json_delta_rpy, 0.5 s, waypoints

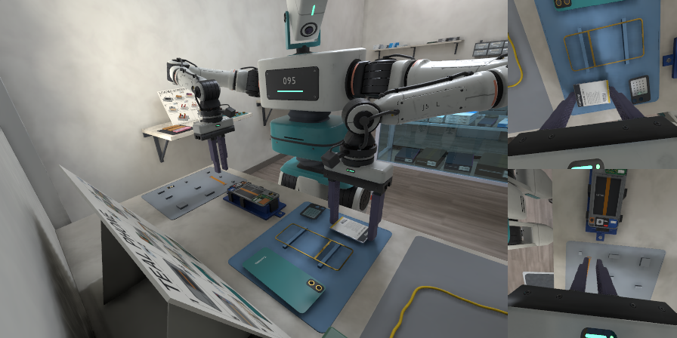R 349 -157 72, 1 1 -100, 100 -6 1, 19. L 327 300 20, 0 0 -100, -5 -100 0, 82. Base. Camera 798 489 393, -63 -67 -40, -70 71 -10

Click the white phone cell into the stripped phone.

{"right": {"position": {"x": -13.5, "y": -87.0, "z": -4.0}, "rotation": {"roll": -0.4, "pitch": 0.5, "yaw": -2.0}}, "left": {"position": {"x": 0.0, "y": -0.1, "z": 2.3}, "rotation": {"roll": 0.1, "pitch": 0.0, "yaw": 0.0}, "grip": 0.57}, "base": {"forward": 0.0, "left": 0.1, "turn_left": 0.0}}
